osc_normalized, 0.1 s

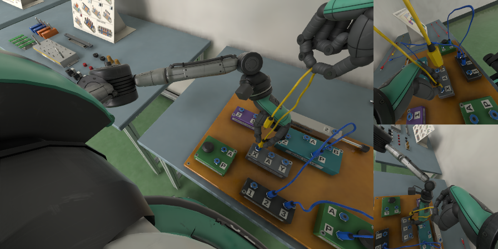R 389 9 1137, 1 1 -100, 63 77 2, 0, tips 18 39 107, 19 53 108, 7 44 66, -10 41 59, -21 40 54. L 392 2 894, -30 -9 -95, -14 99 -5, 5, tips 16 -34 124, 25 -54 126, 7 -54 125, -10 -43 56, -22 -42 51. Base. Head 35 52. Camera 100 43 1315, 43 35 -83, 57 -82 -5

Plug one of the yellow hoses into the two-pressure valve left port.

[0.000, 0.000, 0.000, 0.000, 0.000, 0.000, 1.00, 0.000, 0.000, 0.000, 0.000, 0.000, 0.000, 0.000, 0.000, 0.000, 0.000, 0.000, 0.000, 0.000, 0.000, 0.000, 0.000, 0.000, 0.000, 0.000, 0.000, 0.000, 1.00, 0.000, 0.000, 0.000, 0.000, 0.000, 0.000, 0.000, 0.000, 0.000, 0.000, 0.000, 0.000, 0.000, 0.000, 0.000, 0.000, 0.000, 0.000, 0.000, 0.000]
